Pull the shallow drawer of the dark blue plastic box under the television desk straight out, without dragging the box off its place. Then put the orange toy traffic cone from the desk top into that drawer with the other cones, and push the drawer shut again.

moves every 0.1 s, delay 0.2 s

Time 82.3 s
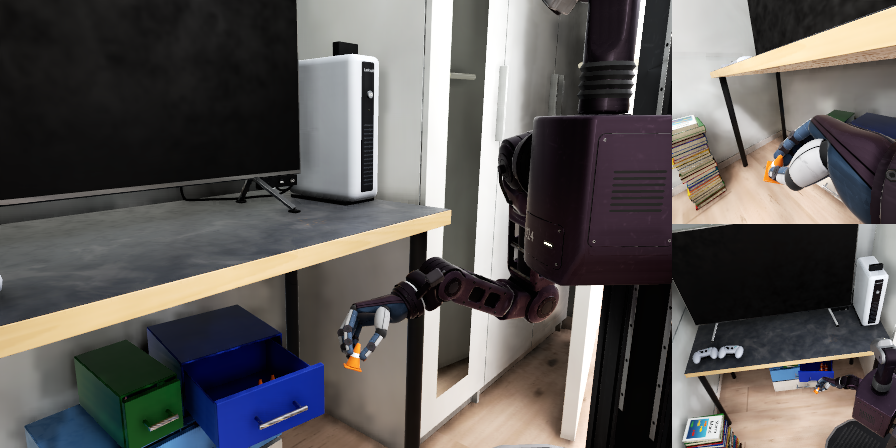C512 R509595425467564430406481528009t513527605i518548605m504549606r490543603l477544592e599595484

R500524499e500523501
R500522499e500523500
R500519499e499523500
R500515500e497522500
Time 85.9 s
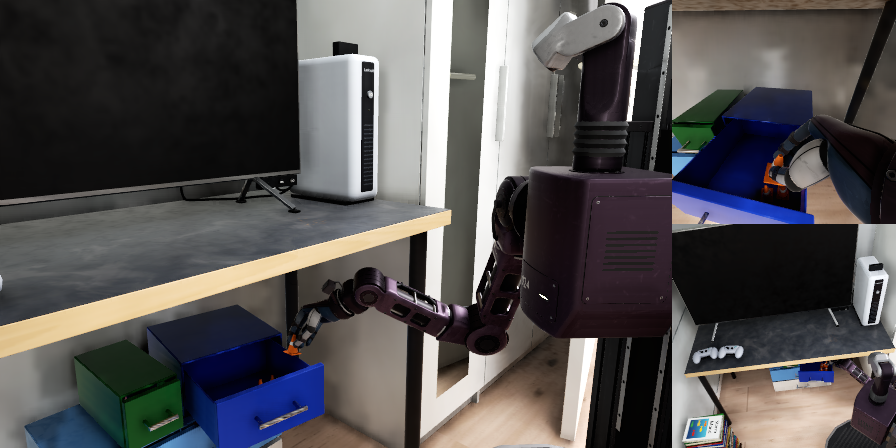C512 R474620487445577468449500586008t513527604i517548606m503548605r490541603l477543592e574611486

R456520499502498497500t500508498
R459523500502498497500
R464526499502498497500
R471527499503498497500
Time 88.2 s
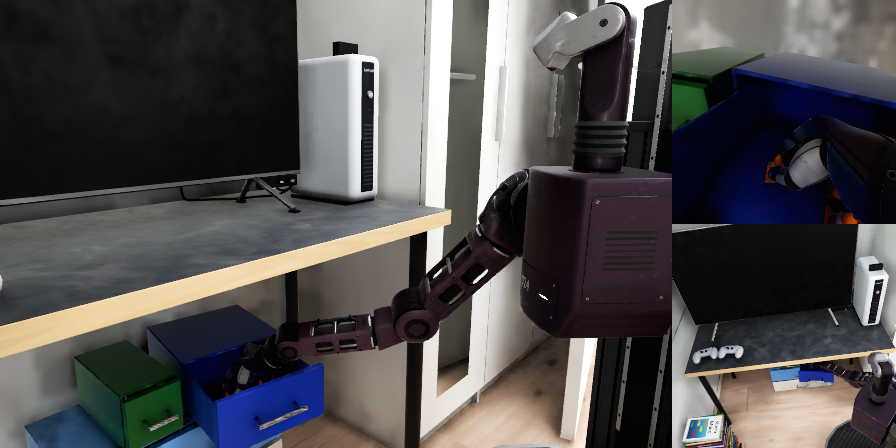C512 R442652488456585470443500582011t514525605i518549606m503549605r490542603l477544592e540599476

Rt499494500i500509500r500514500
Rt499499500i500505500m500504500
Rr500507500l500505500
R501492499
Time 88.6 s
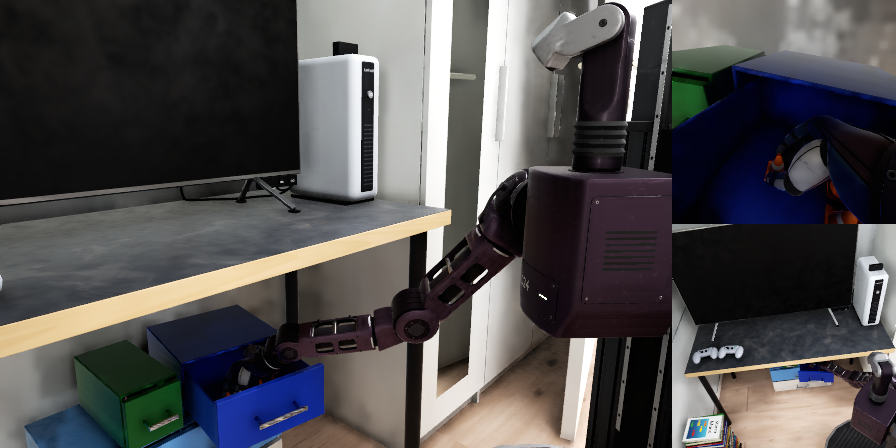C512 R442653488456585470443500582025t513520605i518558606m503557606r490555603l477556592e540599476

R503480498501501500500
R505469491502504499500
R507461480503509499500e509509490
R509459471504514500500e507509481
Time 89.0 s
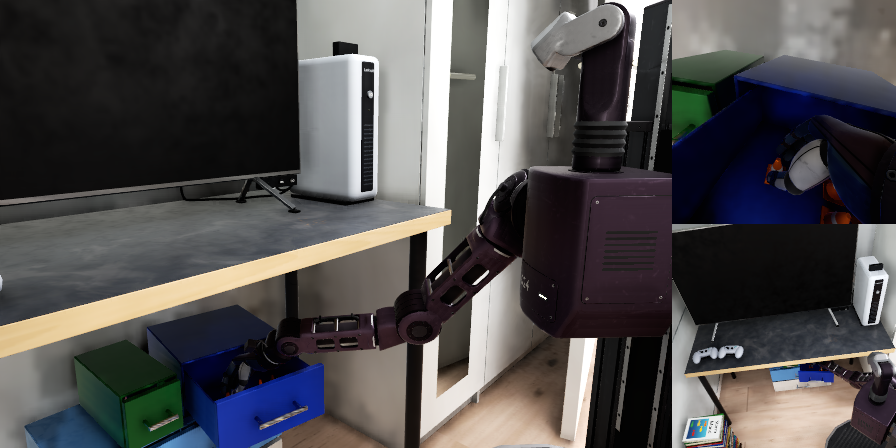C512 R443646487456585472445499583023t513522605i518557606m503557606r490557603l476559592e543601476

R512459467505517501500e503507480
R517465466506517504500i499499500e506509479
R523473468507514508500e515513476
R528482473508511512500e525518474
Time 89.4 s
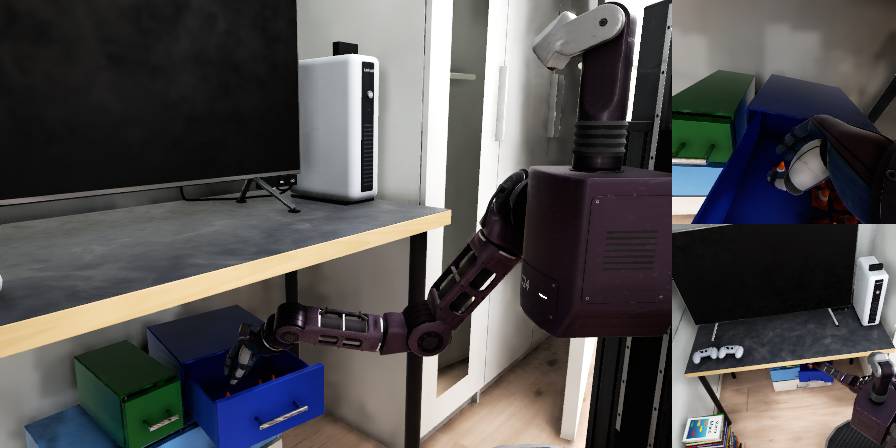C512 R448631476450586487463493593023t513522605i518557606m503557606r490557603l476559592e545605469

R531490479509509514500e533518480
R532495482509507516500
R533497483509506516500
R533499482509505516500
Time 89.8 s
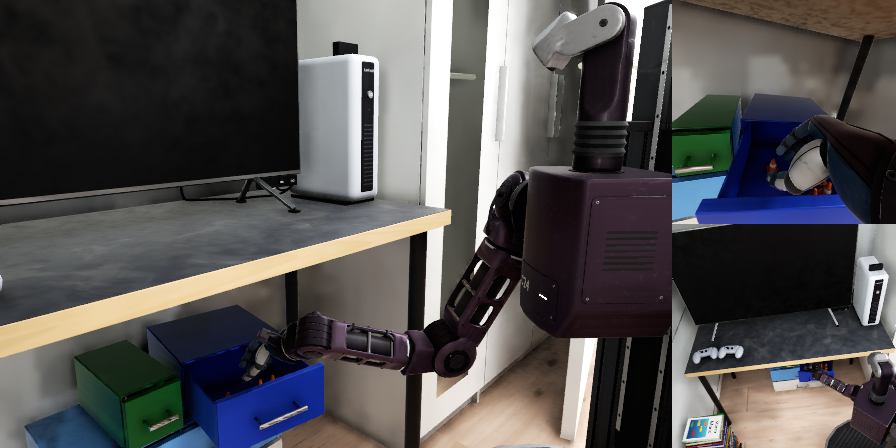C512 R459625468434575503479477595022t513522605i517556606m503557606r490557603l476559592e557611461

R532501483509506516500
R528510485508506514500
R521523488506506511500
R512531492504505507500
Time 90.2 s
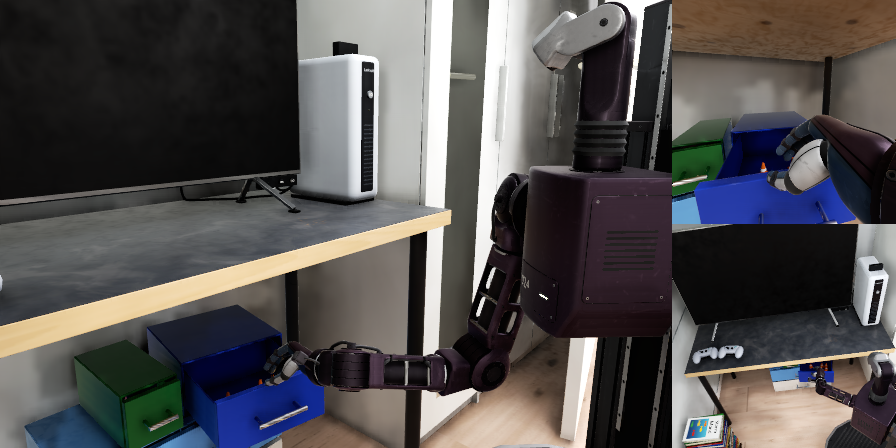C512 R472625462421559517493464593022t513522605i517556606m503557606r490557603l476559592e571615457

R506531496502504503500
R502522499501503501500
R500510499
hold
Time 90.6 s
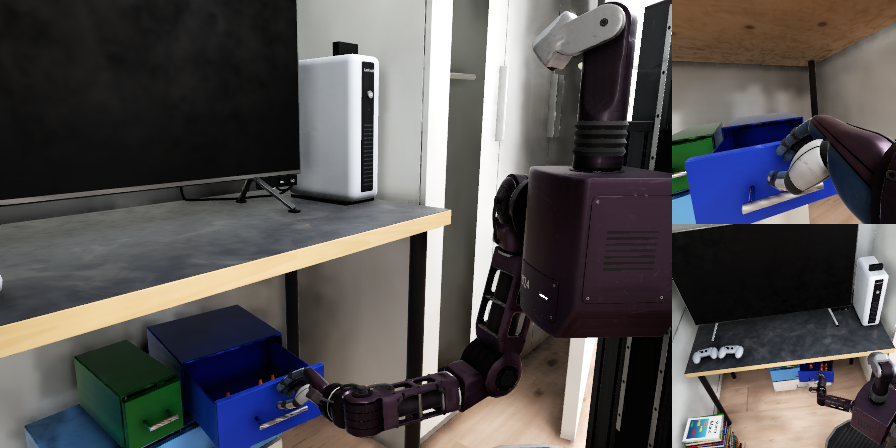C512 R475636460418553524501460592022t513522605i517556606m503557606r490557603l476559592e572616454

hold
R500500500
hold
hold
R500500500
R500500501
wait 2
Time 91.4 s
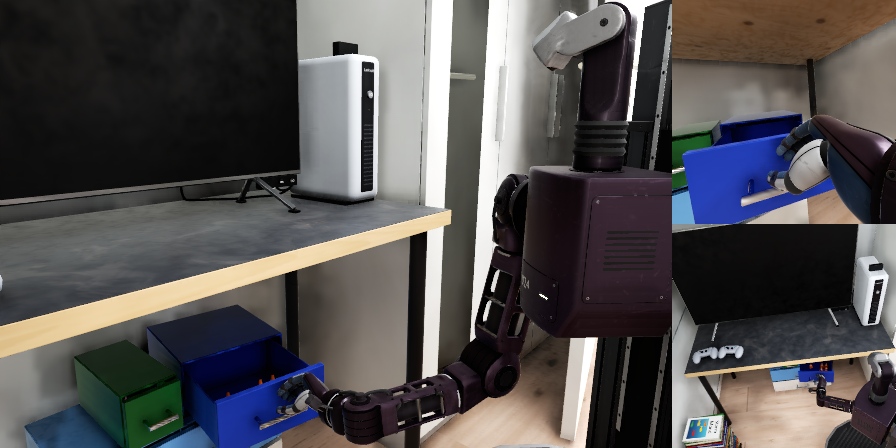C512 R475637460418553524501460592022t513522605i517556606m503557606r490557603l476559592e572616454

hold
R497504504
R493508509
R489511514
R487512518
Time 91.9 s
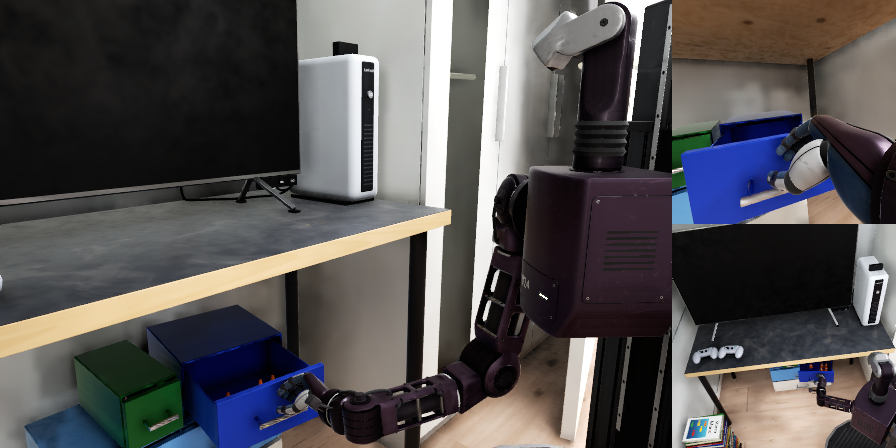C512 R474638462418553524501460592022t513522605i517556606m503557606r490557603l476559592e570615455

R484509522
R482506524
R480504526
R480502527t498498500
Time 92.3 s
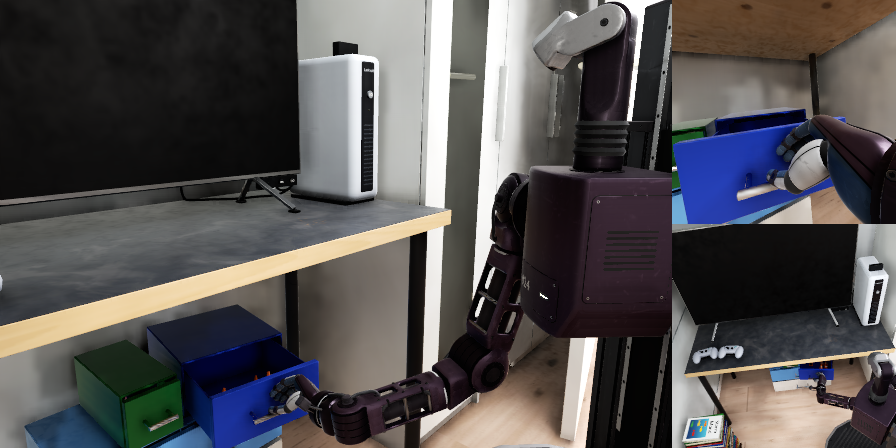C512 R467642470418552524501460592020t514524604i517556606m503556605r490557603l477559592e565614458

R480501527t497497500m500502500
R480502527
R480502527t496496501l499499500
R481503526t495495501
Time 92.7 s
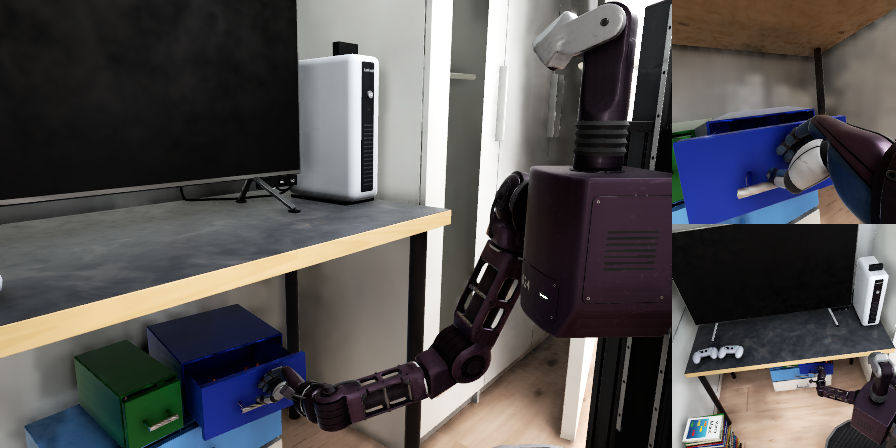C512 R460642479418552524501460592019t515524604i517556606m503556605r490557603l478559592e557611463

R482503525m500502501
R483503524t494494501l498499500
R485503521t493493501
R488503517
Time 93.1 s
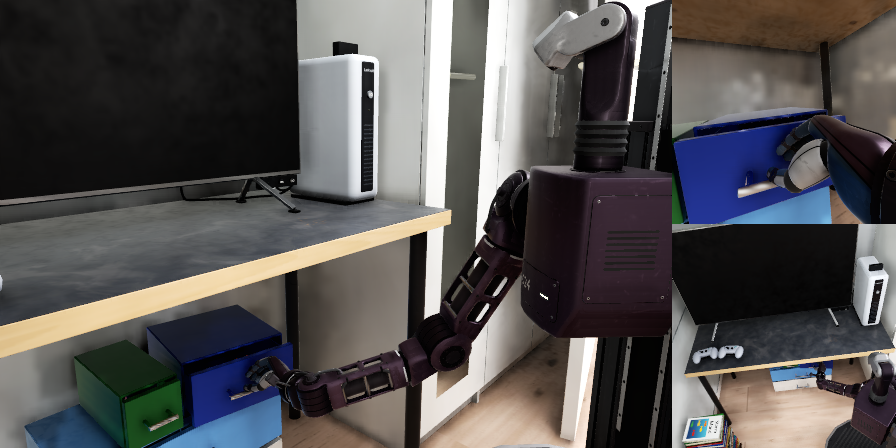C512 R452642489418552524501460592019t515525604i517556606m504556605r490557603l478559592e549607467

R493504510500500499500t492492501
R497504505l497499500
Rt491492501m500503501
Rt491491500
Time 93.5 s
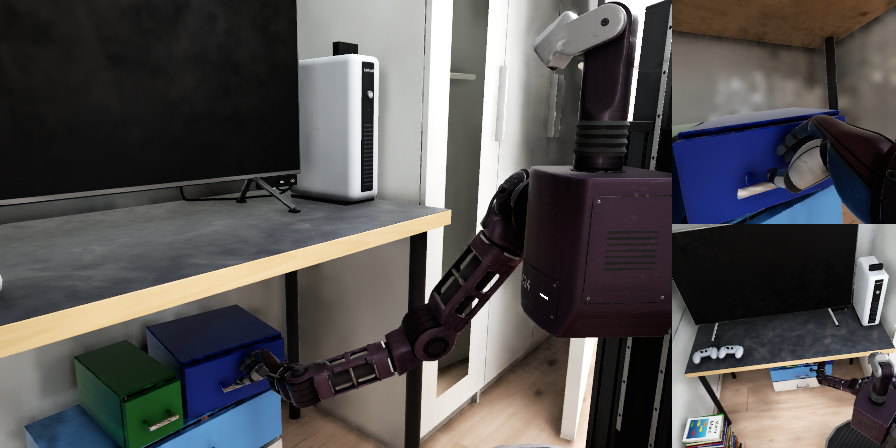C512 R448642495418552524501460592019t515524604i517556606m503555605r490557603l478559592e545604468

Rt490491500m500504501
Rm500505501l497500500
Rt489491500
R504498495t489478499i500512500m500518501r500510500l498511501
R512487487t488462496i500523500m500529500r500521500l498523498
R523479477t490450489i500528499m500541497r500526501l500530492e534518501
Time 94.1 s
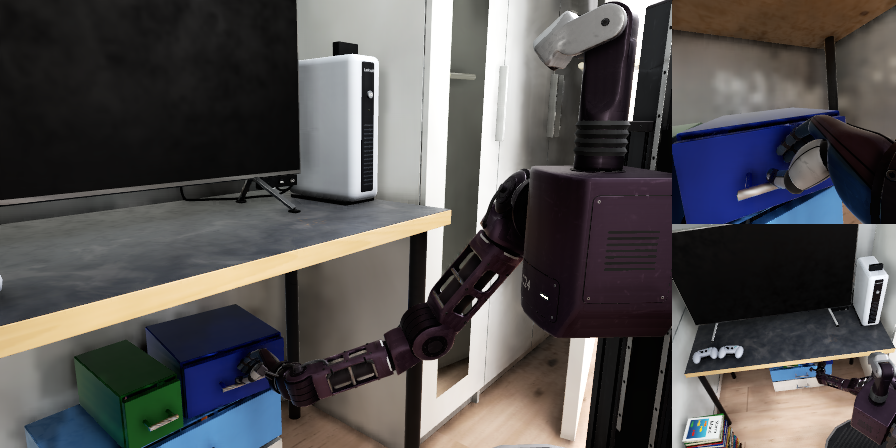C512 R448642495418553524502460592020t514524604i517557606m503555605r490558603l477558591e545605468

R533475470t501473495r500520500l501519493
R538479467t508497500m500510499r500512499
R537482468t508508505i500505499m500497502r500507498
R532485472m500494502r500504499
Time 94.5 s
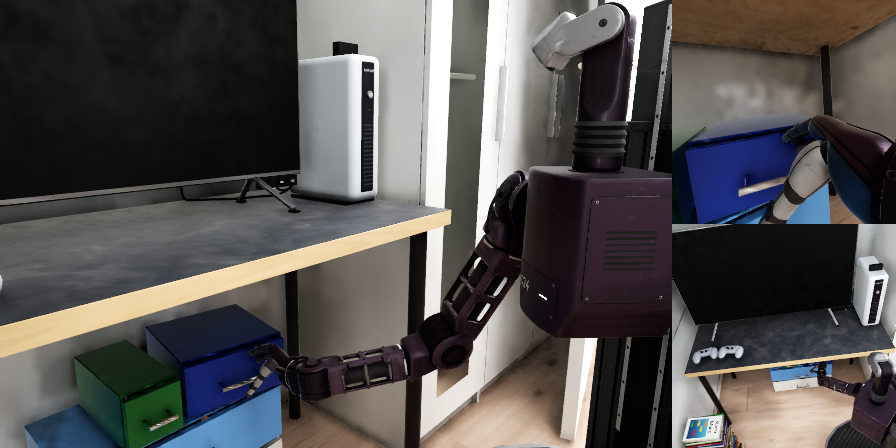C512 R458634487419553524501460592081t506482599i517585605m503596603r490585603l476587586e560612467

R526488477
R517492484t501502501
R508496492
hold
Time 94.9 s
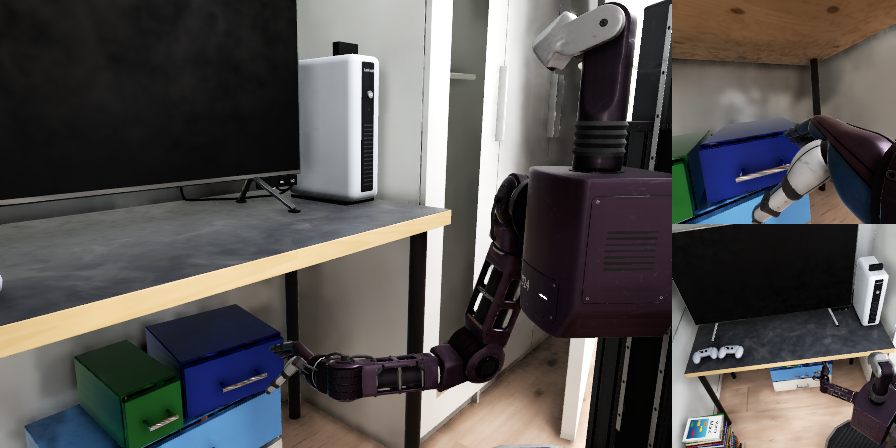C512 R470629477419553524501460592081t512489603i517589604m503590605r490590602l476588586e570615464

hold
hold
hold
hold
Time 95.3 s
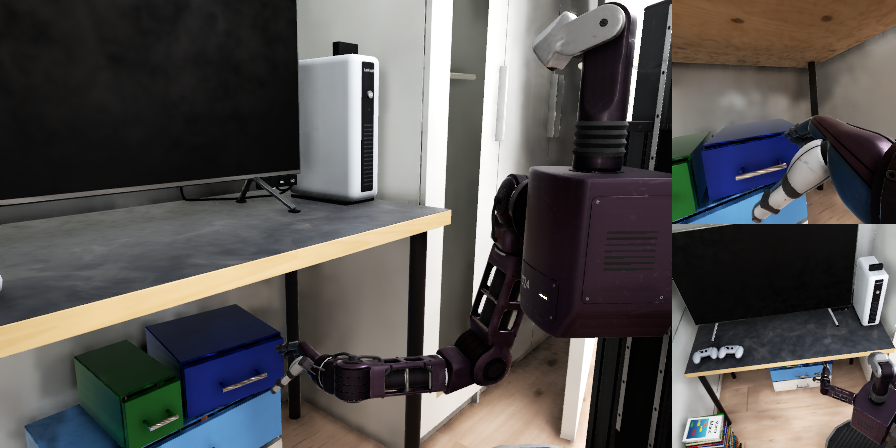C512 R471628476419553524501460592081t513489603i517589604m503590605r490590602l476588586e571615464

hold
hold
hold
hold
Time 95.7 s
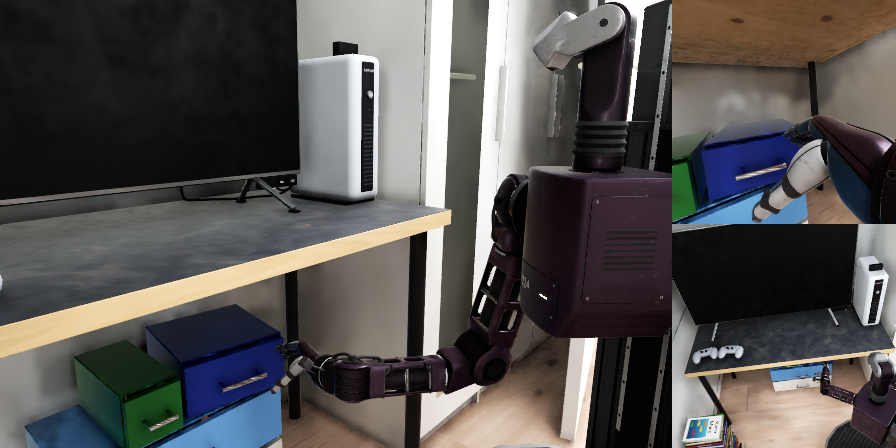C512 R471628476419553524501460592081t513489603i517589604m503590605r490590602l476588586e571615464

hold
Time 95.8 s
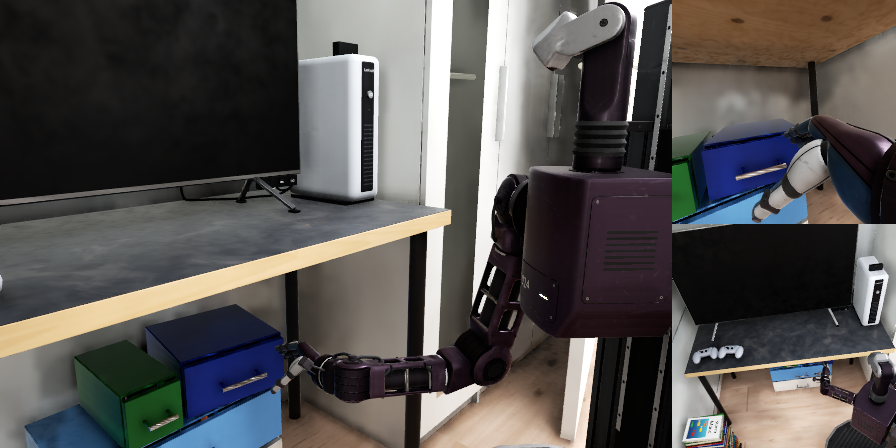C512 R471628476419553524501460592081t513489603i517589604m503590605r490590602l476588586e571615464

hold
hold
hold
hold
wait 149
done
